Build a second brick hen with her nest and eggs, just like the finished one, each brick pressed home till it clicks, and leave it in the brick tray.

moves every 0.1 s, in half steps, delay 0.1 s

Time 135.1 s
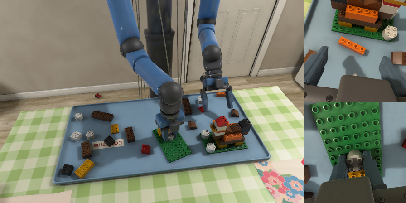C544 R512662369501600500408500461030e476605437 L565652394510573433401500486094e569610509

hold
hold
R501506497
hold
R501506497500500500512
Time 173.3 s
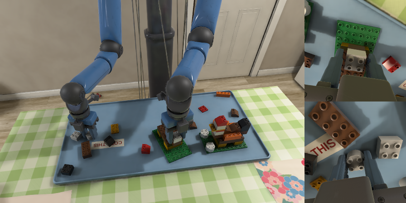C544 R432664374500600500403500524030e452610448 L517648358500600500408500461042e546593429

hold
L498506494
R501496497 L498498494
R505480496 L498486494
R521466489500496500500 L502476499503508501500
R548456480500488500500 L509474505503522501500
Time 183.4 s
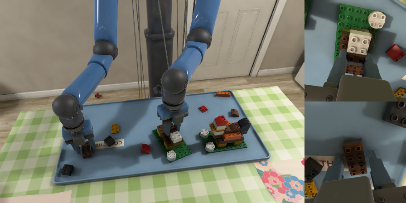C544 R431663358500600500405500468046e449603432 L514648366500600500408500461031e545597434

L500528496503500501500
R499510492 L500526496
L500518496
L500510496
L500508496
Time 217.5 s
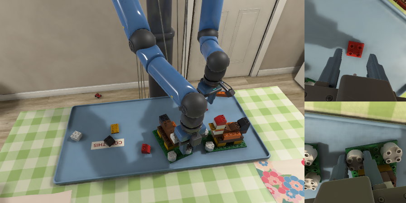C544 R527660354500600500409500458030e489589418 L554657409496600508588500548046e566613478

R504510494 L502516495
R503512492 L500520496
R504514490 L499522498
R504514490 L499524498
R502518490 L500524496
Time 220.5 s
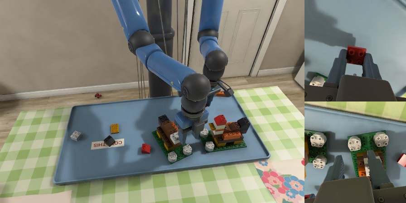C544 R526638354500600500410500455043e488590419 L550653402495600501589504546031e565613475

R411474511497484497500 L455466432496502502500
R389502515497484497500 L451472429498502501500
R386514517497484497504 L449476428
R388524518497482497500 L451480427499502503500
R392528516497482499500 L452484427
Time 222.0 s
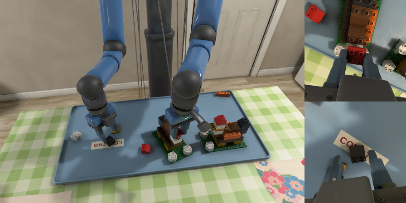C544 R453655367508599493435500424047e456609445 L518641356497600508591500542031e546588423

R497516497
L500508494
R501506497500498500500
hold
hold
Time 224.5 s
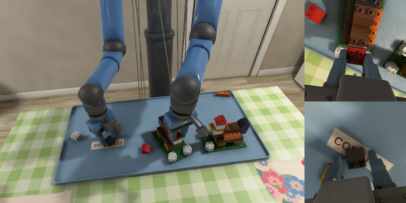C544 R452663368508599493435500424047e456610447 L517643356496600507590500543031e546587422

L500524494
L500514496
L500512496
hold
hold
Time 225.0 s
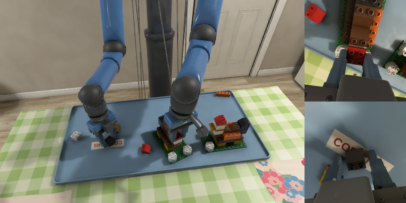C544 R452663367508599493435500424047e456610447 L517643356496600508590500543031e546588423

hold
L500506494
L500500494
hold
L500506496
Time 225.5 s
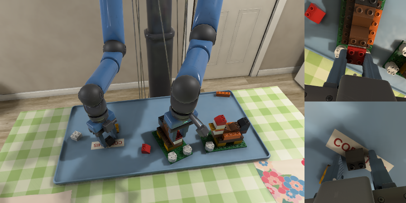C544 R452663367508599493435500424047e456610447 L518643356496600508590500543031e546588423

L498510496
L498512496
L500516494
L501520493
L500528494
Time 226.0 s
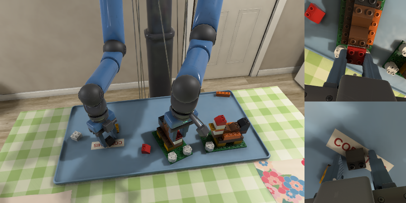C544 R452663367508599493435500424047e456610447 L518643356496600507590501543031e546589423

L498536494
L500536494
hold
L500526494
L500518494
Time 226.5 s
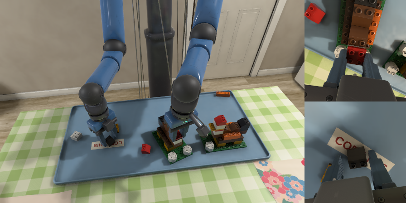C544 R452663368508599493435500424047e456610447 L518643356496600507590501543031e546588423

L500516494
hold
hold
L500508494
L500502494
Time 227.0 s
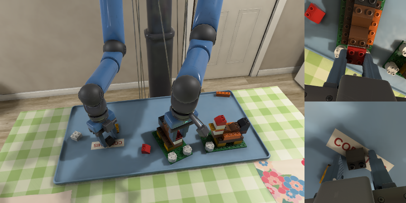C544 R452663367508599493435500424047e456610447 L518643356496600507590501543031e546589423

L497502493
L496504491
L497508493
L500510494
L500510494
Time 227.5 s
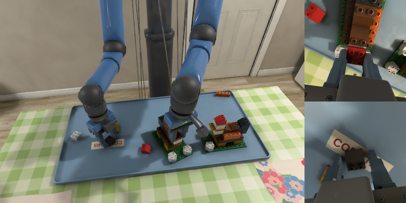C544 R452663367508599493435500424047e456610447 L517643356496600508590500543031e546588423

R500506496 L499512492
L497514493
L498518494
L498526494
L500534494
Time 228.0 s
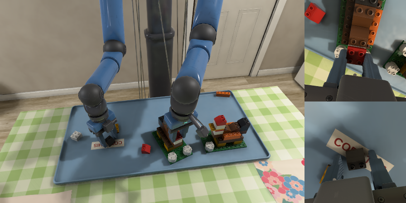C544 R452663367508599493435500424047e456610447 L517644356496600508590500543031e546588423

L500530494
hold
L500520494
L500510494
L498508494
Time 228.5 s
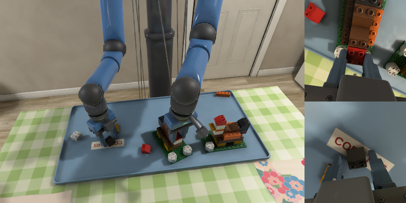C544 R452663367508599493435500424047e456610447 L517644356496600507590501543031e546588423

hold
L498506496
hold
hold
hold
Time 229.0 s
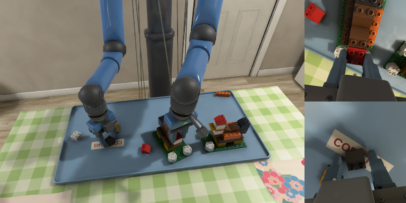C544 R452663367508599493435500424047e456610447 L517644356496600507590501543031e546589423

R500506496500500500460 L500508494502502499510
R500506496500500500460 L500508494502502499508
R500504496501500502460
hold
R500506496502500499463
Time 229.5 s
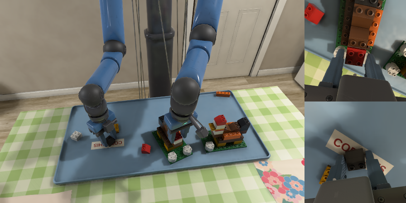C544 R452663367507599493435500424031e456610446 L518645356496600508591500542039e546588423

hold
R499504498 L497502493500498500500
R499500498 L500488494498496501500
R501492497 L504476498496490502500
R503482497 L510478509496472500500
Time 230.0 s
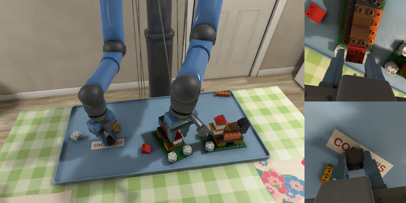C544 R452662367508599494435500424030e456610446 L518641356495600506589501546039e547590424

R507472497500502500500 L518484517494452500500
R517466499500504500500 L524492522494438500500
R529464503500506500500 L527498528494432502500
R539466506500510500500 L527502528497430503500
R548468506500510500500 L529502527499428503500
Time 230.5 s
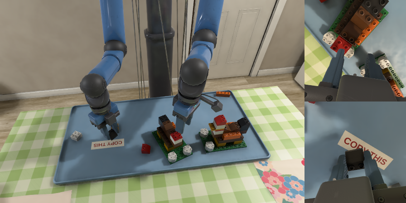C544 R458651368507599493431500427031e458610447 L524638364493600497549506587039e552599436

R555470508502512499500 L528504525501428502500
R560474508502514499500 L526506526502428504500
R561480507500514500500 L527506528502428504500
R561482507500514500500 L527506528503428503500
R562484509500514500500 L527508528504428505500
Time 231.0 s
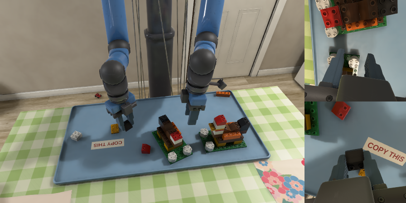C544 R475643372506600492422500437030e462610448 L532638373494600493481506598039e556605446

R565488510502514499500 L529508527502430506500
R565490510501514497500 L529508527504428505500
R564490508499512498500 L527508528504428505500
R560494508500512500500 L527510528504428505500
R555496508500512500500 L529510527504430505500
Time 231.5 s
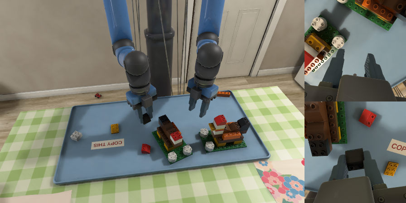C544 R492639375505599491415500447030e467610448 L540639382494599491422501563039e560609456

R548500506502512499500 L529510527504430505500
R544502506502510499500 L527510528504428505500
R538502504499508498500 L527510528502428506500
R533502501499506498500 L527510528502428506540
R527506502500506500500 L527510530502428506500
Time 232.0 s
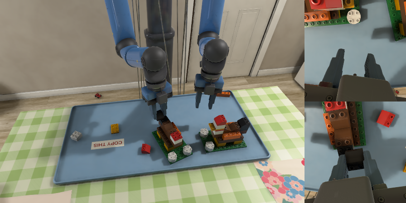C544 R504638378505599491410500455030e470609447 L548640391495599490400495499039e563612466

R520508501 L527510530502430506500
R513512499500502500500 L527512528502430506500
R506514498 L527512528502428506500
L529512527502428506500
L527512528504430505500
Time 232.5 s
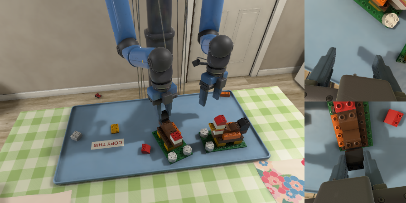C544 R507640379504599491409500458030e471609448 L555642400497599489424490435079e565613477

R500504496 L527512530504428505500
L529512529502428506500
L529514529502430506500
L527514528502428506500
L527514528502428506500
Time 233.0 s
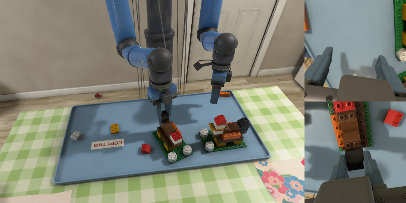C544 R507640378504599491409500457030e471609448 L563645409499600490484490402079e566613486

L527514528502430506500
L527516530502428506500
L527516530504428505500
L529518529506430504500
L529518529505430502500
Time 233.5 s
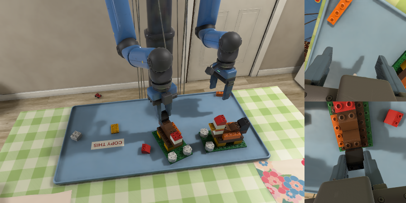C544 R507640378505599491409500457030e471609448 L571648418500600493551494414079e565613495

L527518528505428502500
L527520528508430503500
L526522526508434503500
L523524523505440502500
L518522518504452500500
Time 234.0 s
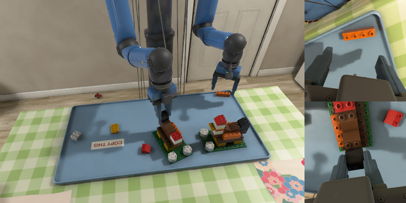C544 R507640378504599491409500457030e471609448 L578653426500600498593500462079e562612500

L515520515504462498500
L511522511502472499500
L506522504500482500500
L503514501
hold
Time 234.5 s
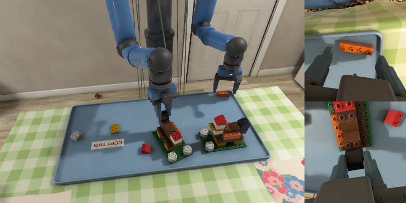C544 R507640378504599491409500457030e471609448 L581657429500600500599500485079e561611502

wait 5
L501502497
hold
L501504497
hold
hold
R501504497
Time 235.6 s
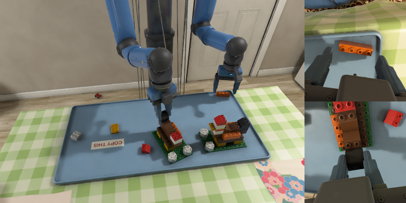C544 R507640378504599491409500457030e471609448 L581657429500600500599500485079e561611502

R502506499
R504508498
R503510497
R502512495
R501512493
R500512496
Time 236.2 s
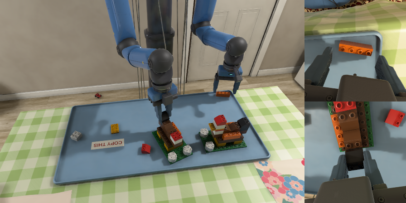C544 R507641379504599491409500458030e471609448 L581657429500600500599500485079e561611502

R498516496
R499524498
R501532497
R501528497
R499526498
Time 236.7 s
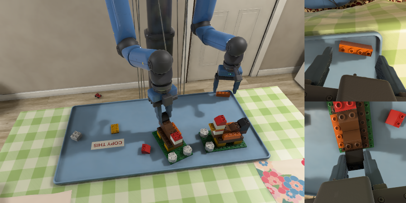C544 R507642379505599490409500458030e471609448 L581657430500600499599500484079e561611502

R499518498
R499508498
R499506498
hold
hold
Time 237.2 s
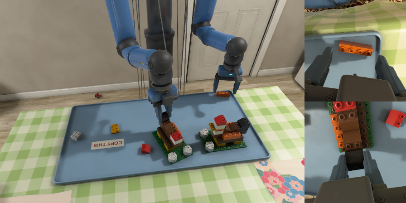C544 R507642378505599490409500457030e471610448 L581657429500600500599500485079e561611502

R501506497502500499512
hold
hold
hold
R500506496
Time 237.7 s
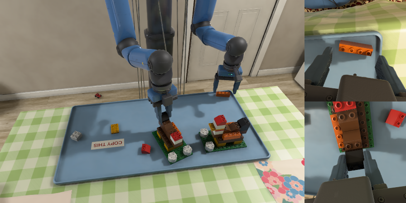C544 R507642379505599491410500457042e470609448 L581657429500600500599500485079e561611502

hold
R501502497
R501490497498500501500
R497476497495500498500
R480466498489502494500
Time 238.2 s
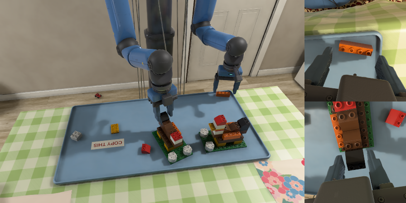C544 R507640379505599490409500457042e470610448 L581657429500600500599500485079e561611502

R455468501486506493500
R424488505494512496500
R399510507503514501500
R391526508509514505500
R393536508509514507504
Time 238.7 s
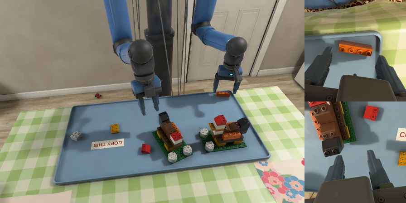C544 R487636380507598484406501466042e463612456 L581657429500600500599500485079e561611502

R399546507511514506500
R404552507514514507500
R418552506518512508500
R434552503520510507500
R452548500519506505500
